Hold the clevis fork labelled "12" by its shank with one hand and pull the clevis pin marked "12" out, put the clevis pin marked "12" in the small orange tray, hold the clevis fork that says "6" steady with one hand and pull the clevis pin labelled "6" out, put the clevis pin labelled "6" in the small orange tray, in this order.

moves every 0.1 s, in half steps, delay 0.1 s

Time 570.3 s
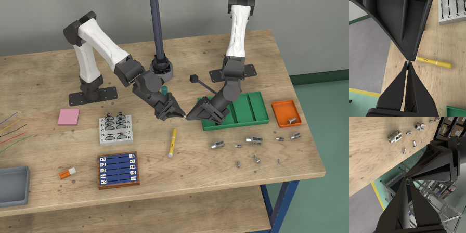C552 R506801492578555471562435544008 L507808487432560458491550586005

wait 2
R485496511501498502500
R460498527505494505500
R436486542506492508500 L511518515503500495500
R416466549505492505500 L546524530504494484500
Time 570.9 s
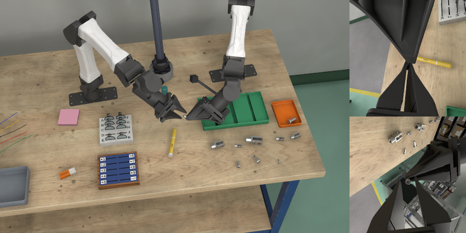C552 R505801492578555471562435544024 L507808487432560458491550586005

R410450548501494502500 L586532546503486472500
R418448541500494500500 L623534561504478466500
R431464537502496500540 L646530567503472462500
R447484532503496503540 L652534570503472462500
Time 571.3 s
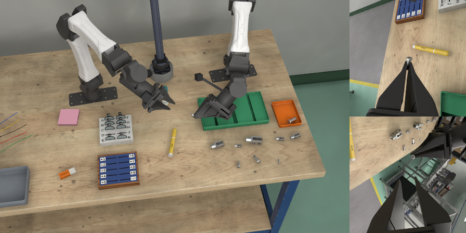C552 R494792495579554470561435546027 L517811491440565454489551586005

R460500527505496503538 L647544573506474460500
L642550576510474461500
L640550576509476463500
R485510519505496503500 L640544574507476463500
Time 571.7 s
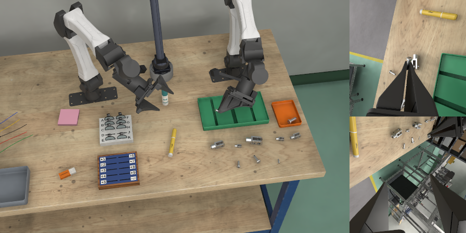C552 R490789497579554470561435545075 L539813498459572444483554582005

L641542572505476462500
L639542571505476462500
R488506516 L642540566501476461500
L651534556498474458500
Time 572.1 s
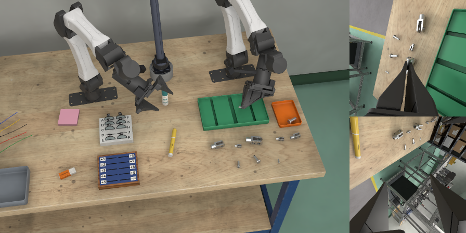C552 R490790497578554470562435545075 L560816505481576438479558579005

L657538549498474458500
L656546545499474461500
L652562544501474461500
L645582548502474466500
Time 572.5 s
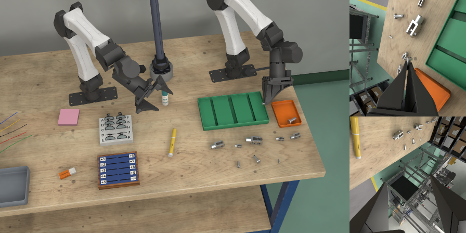C552 R490790497578554470562435545075 L583820513504577437475562574005

L627592552505476470500
L607590551504478476500
L585574541503484480500
L565556530502488484500
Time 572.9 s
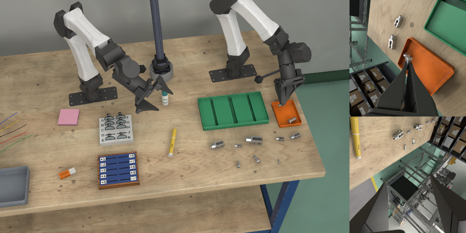C552 R490790497578554470562435545075 L599833521519578441469562572005

L547540520501492486500
hold
L521516507
hold
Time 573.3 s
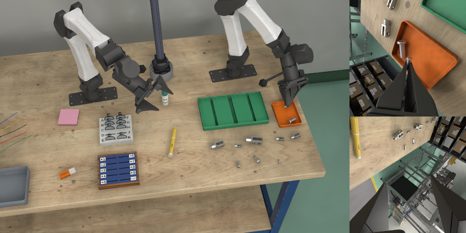C552 R490790497578554470562435545075 L605838523524578442469563571005

hold
L508520502499500496500
L507528498497502497500
L504540499
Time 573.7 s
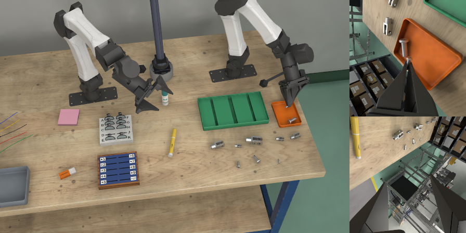C552 R490790497578554470562435545075 L606838523526577441470564570005

L502550500498502500500
L501548502498502501500
L500544502
L500536502498502500500
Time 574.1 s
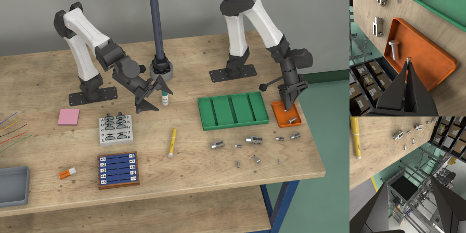C552 R490790497578554470562435545075 L606844523524578442469563571005

L498526501498502500500
L498518501
L495518505500502500510
L492518508501502502509
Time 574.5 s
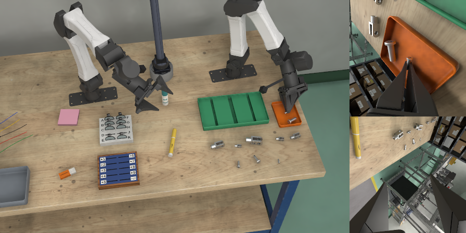C552 R490790497578555470562435545075 L606846523525576440469564570006

hold
hold
hold
hold
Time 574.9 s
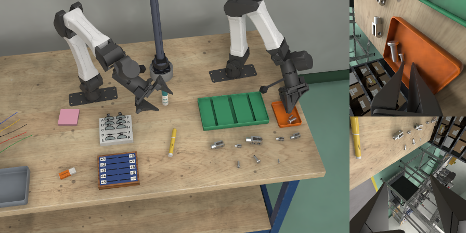C552 R489790497578555470562435545075 L607846522525575439470566569013

hold
hold
hold
hold
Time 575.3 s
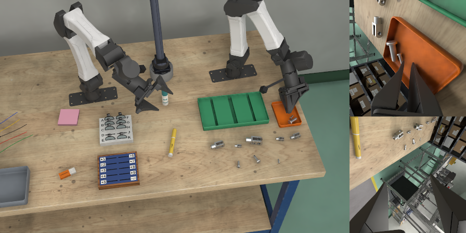C552 R489790497578555470562435545075 L607846522525575439470566569013

hold
L485496513505502505500
L478468513502506507500
L472442520504506509500
L471418524503506511500
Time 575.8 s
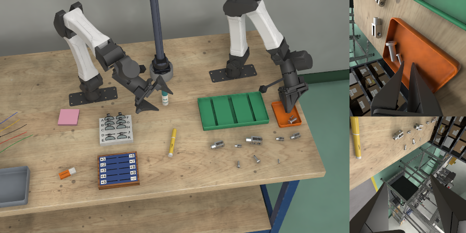C552 R489790497578555470562435545075 L605845523524576440470565570014

L485388519499504504500
L489374518498502501540
L487378517498502501540
L487388517498502501540
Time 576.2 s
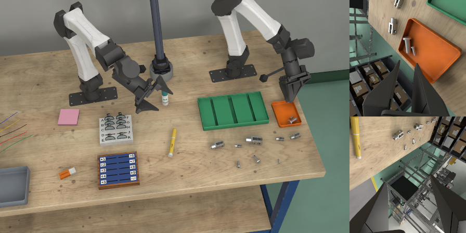C552 R489790497578555470562435545075 L606830524525575439472566569037

L488412516498502501527
L488436514
L487458509499502504500
hold
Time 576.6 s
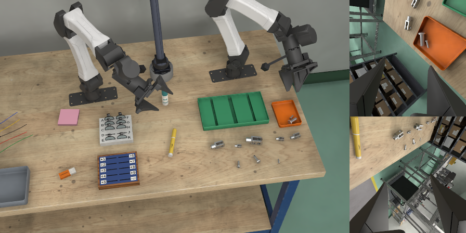C552 R489790497578555470562435545075 L606817526527574438473568568075

hold
hold
hold
hold
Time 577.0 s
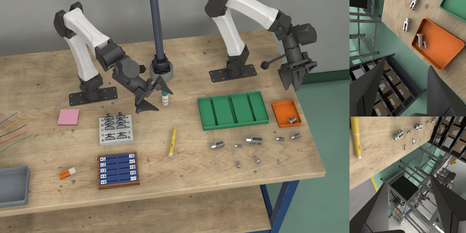C552 R489790497578555470562435545075 L605817526526575439471566569075

hold
hold
hold
hold
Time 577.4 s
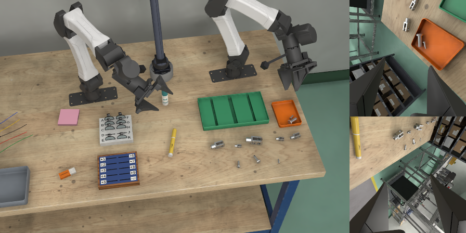C552 R489790497578555470562435545075 L605817526525575439471566569075

hold
hold
hold
hold
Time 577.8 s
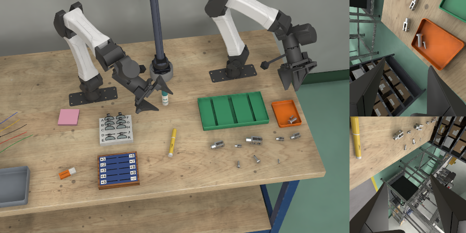C552 R489790497578555470562435545075 L605817526525575439471566569075

done
